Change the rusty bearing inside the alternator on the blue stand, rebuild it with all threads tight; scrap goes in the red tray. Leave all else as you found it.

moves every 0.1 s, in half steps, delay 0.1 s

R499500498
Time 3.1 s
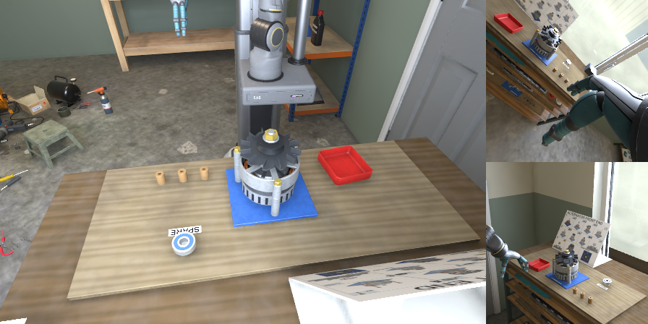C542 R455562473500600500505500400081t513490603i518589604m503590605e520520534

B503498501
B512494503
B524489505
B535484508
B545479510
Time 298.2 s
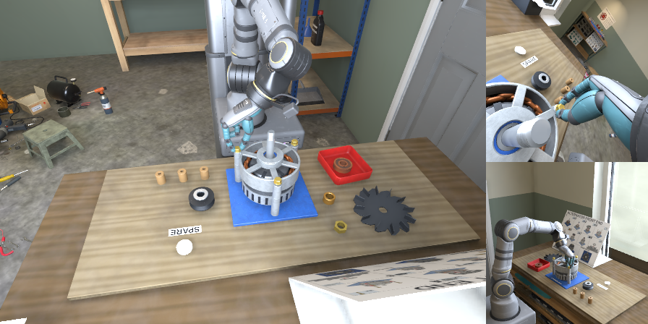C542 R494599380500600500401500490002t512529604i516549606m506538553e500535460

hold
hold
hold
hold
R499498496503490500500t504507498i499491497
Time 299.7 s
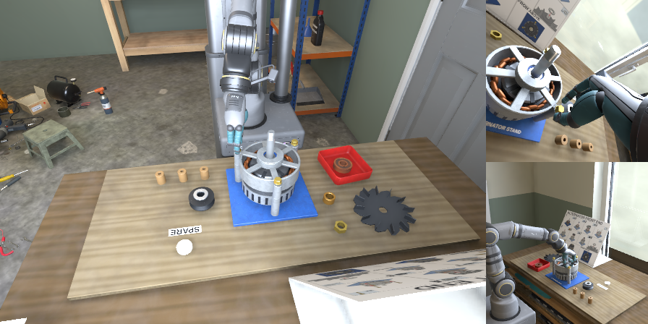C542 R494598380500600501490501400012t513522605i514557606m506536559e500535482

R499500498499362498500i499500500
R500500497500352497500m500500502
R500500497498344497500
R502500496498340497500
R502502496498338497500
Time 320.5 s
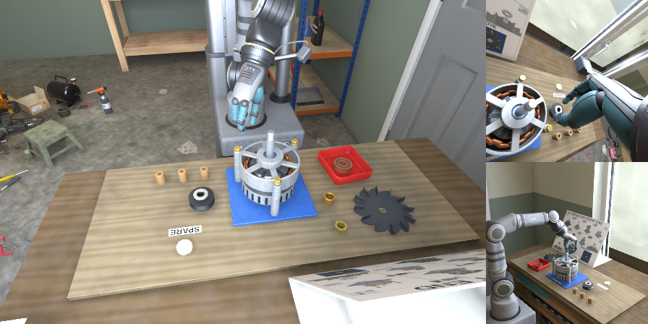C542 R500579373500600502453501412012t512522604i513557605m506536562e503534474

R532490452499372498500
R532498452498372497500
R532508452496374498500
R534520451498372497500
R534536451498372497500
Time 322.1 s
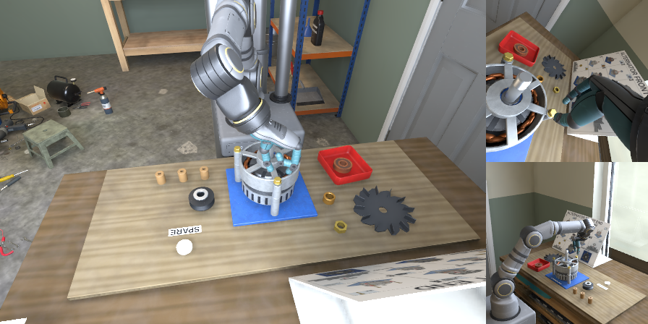C542 R514591353500600500598500478012t512522604i513557605m506536562e494546434

R498526501500560500500
R497528502500562500500
R497528500500546500500
R498526501
R497520500
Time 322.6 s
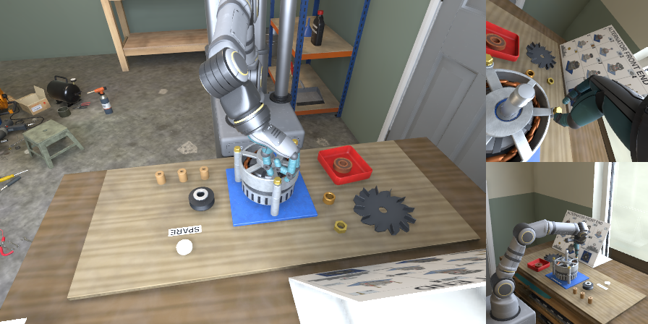C542 R514596354500600500585500447012t512522604i513557605m506536562e496541442

hold
hold
R500500500
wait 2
R500498500500496500500t500504500i500495500
R500498500500492500500
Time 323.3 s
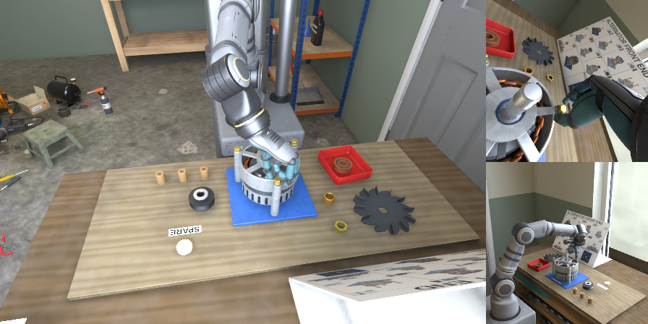C542 R514599354500600500583500444012t512522604i513557605m506536562e496540443

Rt500504500i500495500
R499500498t500504500i500495500
R499500498500502500500i500495500
R499500498500508500500t500504500i501495500
R497500500500512500500t500502499i500497499
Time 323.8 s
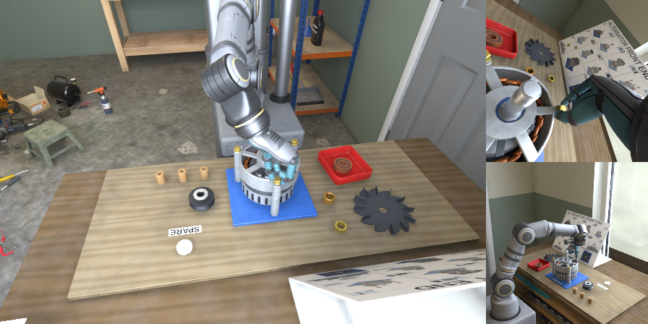C542 R514598354500600500584500446004t513527605i513550606m506536562e496541442

R497500500500522500500t501507498i501492497m500501498
R500500500500556500500t501512496i502488495m500500497
R500498500500594500500t501513496i502487495
R500498500498618501500i502487495m500500497
R497498500498624501500t502513496m500500497
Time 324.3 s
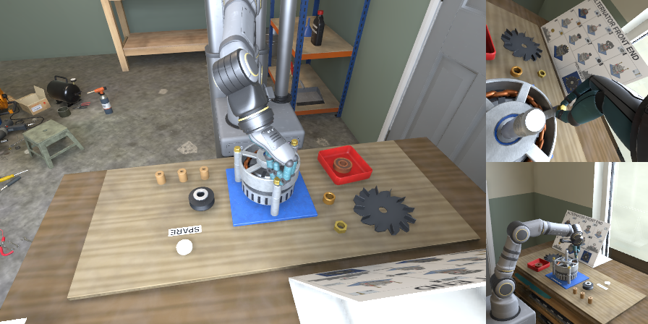C542 R514599354500600501561501420002t512528604i513549605m506536560e498538447

R497498500498620501500
R497498500497618500500t503512496m500500497
R497498500497618500500
R498498501497626502500
R498498501497634502500m500500498
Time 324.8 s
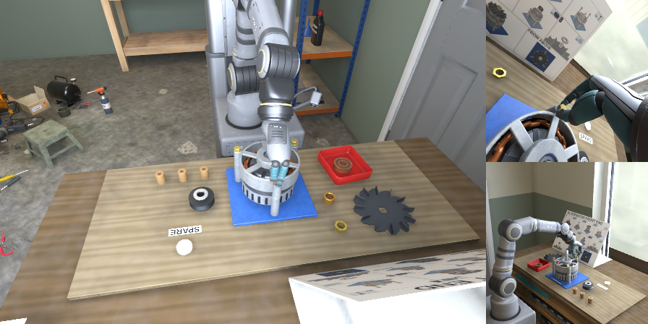C542 R514599354501600502482502402001t513529604i513550605m506537556e502536455

R498498501498642504500
R500498503498646504500
R500498503498646504500t501511496m500501498
R500498503498636504500
R500498503500594503500
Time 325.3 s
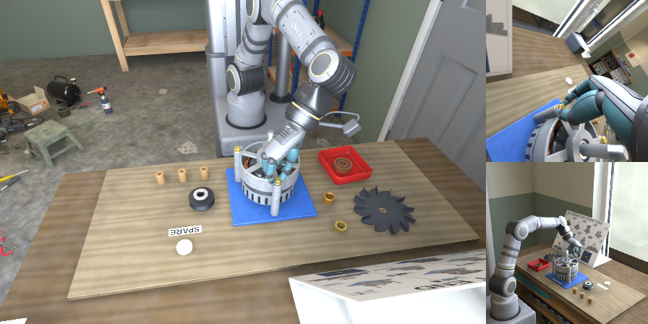C542 R514599354501600500408501460002t513529604i513550605m506537553e512541443

R500500503501552502500
hold
R500498503
hold
R498498501500500500500
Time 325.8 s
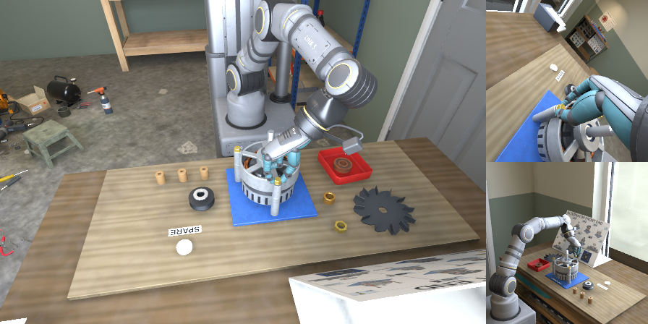C542 R514599354500600500400500491002t513529604i513550605m506538552e517548434

hold
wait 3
R500498503500488500500t500506498i501492497
R500498503500474500500t500501500i500499500
R500496503502432499500t500499500i500501500
R501492502502392499500t500499500i500502500
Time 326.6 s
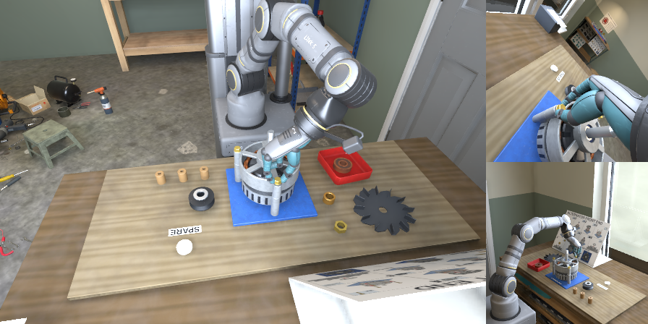C542 R514599354500600500401500488003t514528604i513550605m506538552e517547435

R500492500502358499500t500498500i500502500
R500492500500346500500t500497500i500502500
R499494498500350500500t500495500i500504500m500500502
R499494498499360498500t499496500m500499506
R500496497499370498500m499500506
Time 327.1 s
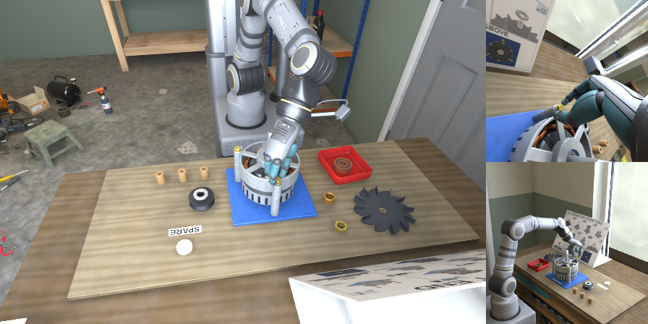C542 R514598354500600502445501416009t514525604i513554606m506538553e506537451

R499496496496376498500m499500505
R499496496496380498500m500501503
R498496497496376498500m500500502
R499498498496366498500m500500502
R500500497498356497500
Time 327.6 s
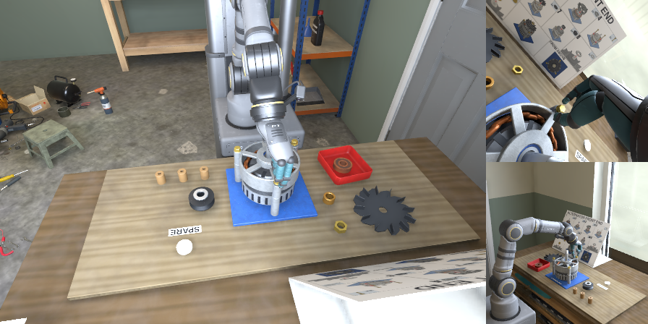C542 R514598354499600502528502404013t513522604i513557606m505537560e500536454

R500502497498348497500
R499502496499342496500m500500501
R498504497499340496500
R498506497501364494500
R497506500501412494500m500500501
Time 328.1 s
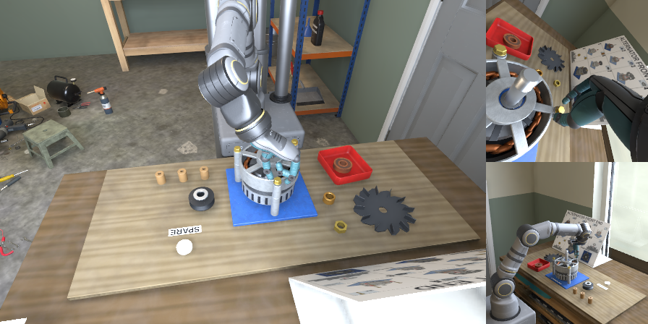C542 R514598353498600500597502475012t513522604i513557606m505537561e494545434

R496504501500458497500
hold
R498500501
hold
Rt500502500i500496499
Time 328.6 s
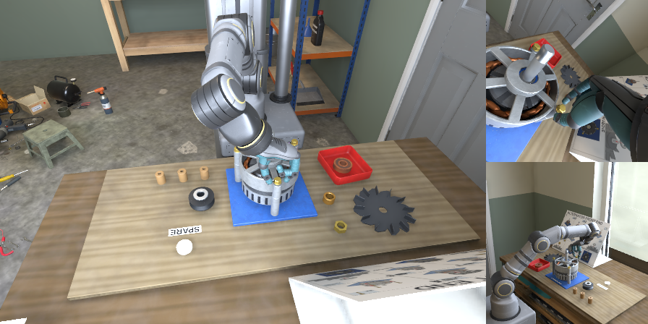C542 R514599353500600500599500514012t513522604i513557606m505537562e492553425

R500498500500494500500t500505500i500494500
R500498500500488500500
R499500498500486500500t500504500i500495500
R500500500500492500500t500504500i501494500
R499500498500500500500t500499500i501494500
R500500500500508500500t500503499i501496498
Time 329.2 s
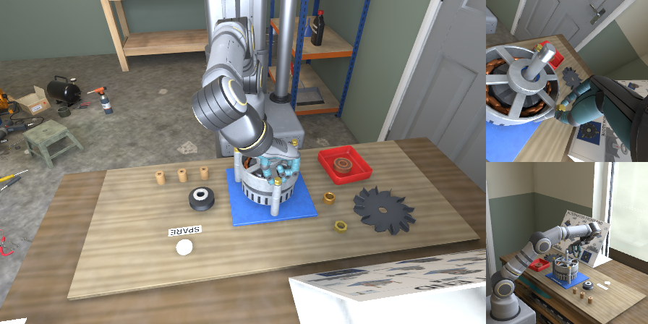C542 R514599353500600500598500519005t513527605i513550606m505537562e493555423

R497500500500514500500t500509497i501492496m500500498
R497500500500528500500t501514495i502488494m500500497
R497498500500566500500
R498498501500608500500m500500497
R498498501500640500500
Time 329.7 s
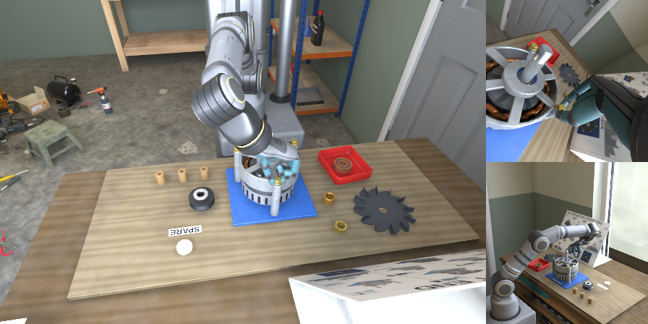C542 R514599353500600500600500504002t513528604i514548605m505537560e493551427

R498496501500654500500m500500497
R498496501498652501500
R500496500497644500500
R499496498497634500500t504512497m500500498
R499496498497624500500
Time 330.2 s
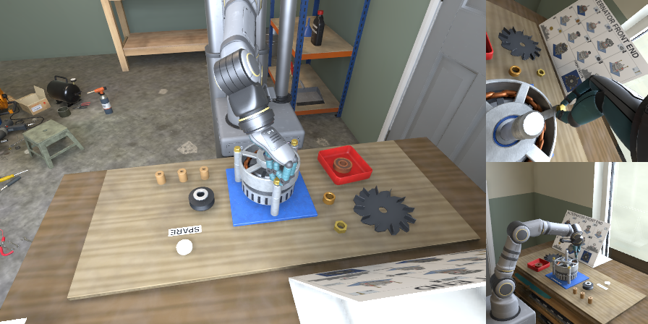C542 R514599353499600502558502418002t511528603i514549605m505537556e498538449

R499496498498618501500
R500496500497618502500m500500498
R500496500497624502500
R500496500497632502500
R500498500498644504500
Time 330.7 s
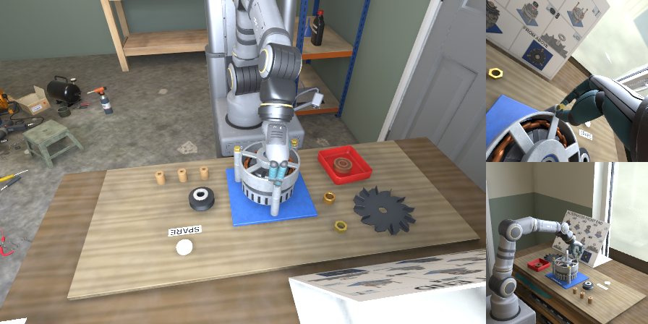C542 R514599354501600502477502403002t512529604i514549605m505537554e503536455

R500498500498652504500
R500498500499660506500
R503498500499642506500
R503498500499598506500
hold
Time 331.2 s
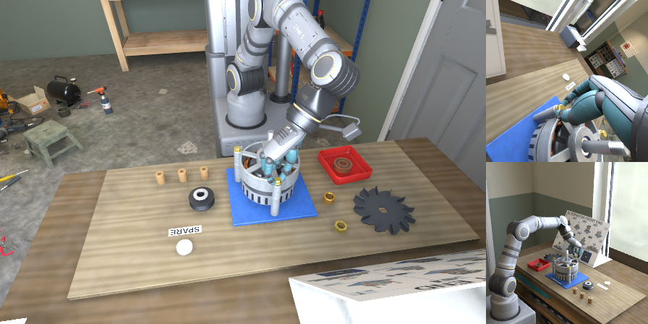C542 R514599354502600500405502469002t512528604i514549605m505537553e514544439

hold
Rt505512496m500501499
hold
Rt503510497i501489497
R500498500500494500500t501504499i501495499m500499500
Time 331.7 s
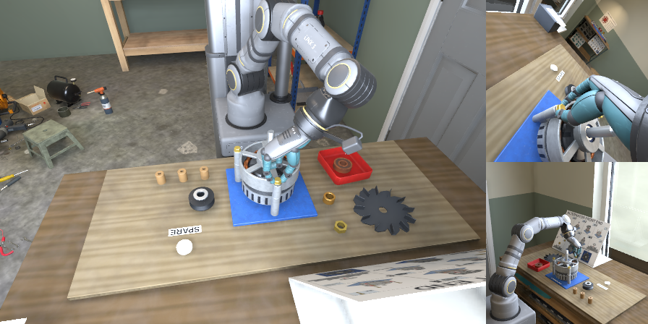C542 R514599354500600500400500491002t513529604i514549605m505538553e517548434

R500498500500482500500t499499500i501500500m500499501
R500496500502444499500t499498500i500501499
R499494498502400499500i500501499
R499492498502366499500t500498500i500501499
R497492500500350500500t500496500i500503500
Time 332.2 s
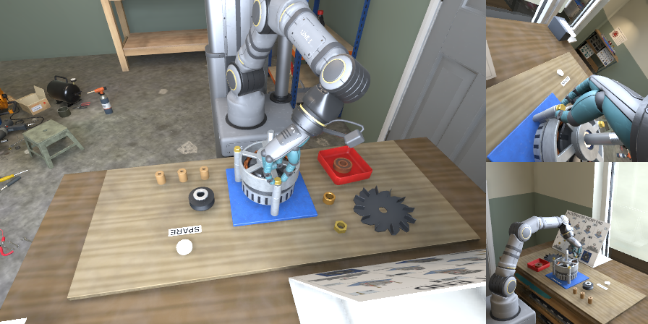C542 R514599354500600500406500467005t512527604i513552605m505537553e514544440

R499492498500352500500t500495500i499505500m500501503
R499494498499360498500t500497500m500499504
R499496498499370498500m500498505
R498496497497376500500m500498504
R498496497497380500500m500499503
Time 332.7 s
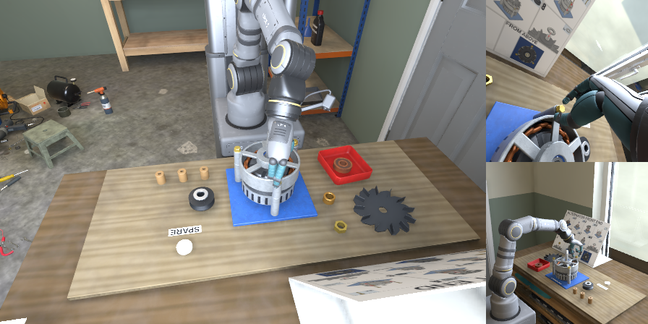C542 R514598354500600502477502403012t512522604i513557605m506536557e503536455

R498496497496378498500
R499498498498370497500m500500502
R499500498499360496500
R499500498499350496500m500501501
R498502497501344494500m500501501
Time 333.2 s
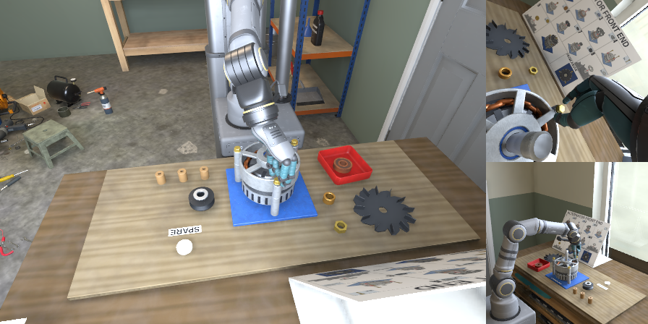C542 R514598354498600501559502419012t512522604i513557605m506535561e499537450

R498504497501340494500
R499506498501358494500
R497506500502402496500m500501501
hold
hold
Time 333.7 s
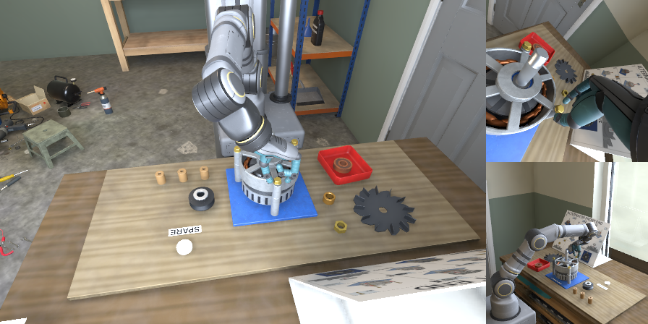C542 R514598353499600499600501506012t512522604i513557605m506536562e493551427

hold
hold
R500500500500492500500t500501500
R500500500500484500500t500505500i500496500
R500500500502484499500
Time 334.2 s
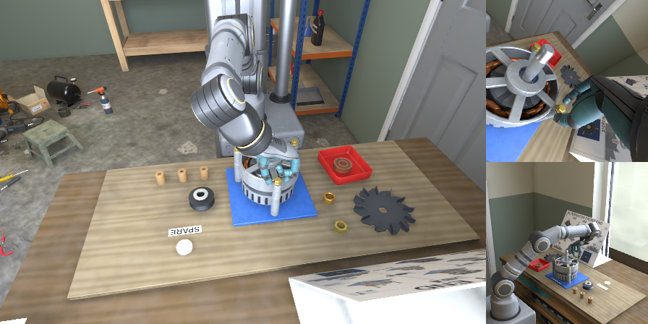C542 R514599353500600500599500514012t512522604i513557605m506537562e492554424

Rt500504500i500496500
R498500501500500500500t500504500i500496500
R498500501500508500500t500504500i500496500
R498498501500516500500t500499500i500496500
R500498500500530500500i500496500
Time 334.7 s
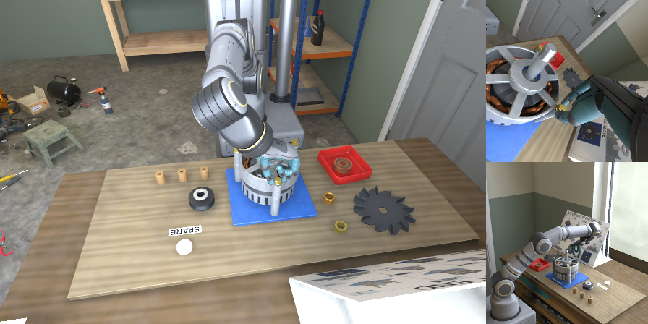C542 R514599353500600500598500520004t512527605i513552605m506537562e492555423

R500498500500568500500t501504499i501497499
R498498501500610500500t501510497i501493497m500500498
R498498501498642501500t502515495i502489495m500500497
R498498501498654501500i502489496
R500496500498652501500m500500497
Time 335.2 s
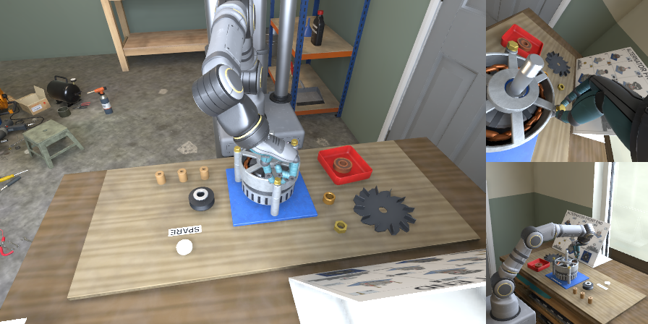C542 R514599353500600501595501469002t512528604i513549605m506537561e494544436

R500496500497644500500t503513496
R499494498497634500500m500500497
R499494498497626500500
R499496498497620500500
R499496498498620501500i501488495m500500498
